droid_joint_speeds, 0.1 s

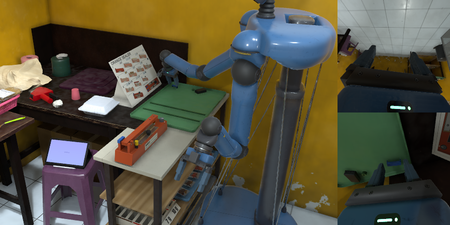R joints 29 44 58 -22 -100 80, 563 -582 42, -17 -33 -93, 91 -41 -2, 52. L joints 66 -7 145 0 -104 0, 227 544 118, 23 51 -83, -91 41 0, 94. Torso joints 541. Base. Camera 51 1581 932, 22 -87 -45, -97 -25 2

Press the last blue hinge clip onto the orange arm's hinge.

[0.12, 0.00, 0.18, 0.32, -0.16, -1.46, 0.72, 0.00, 0.00, -0.01, 0.00, 0.00, 0.00, 0.00, 0.000, 0.000, 0.000, 0.00]
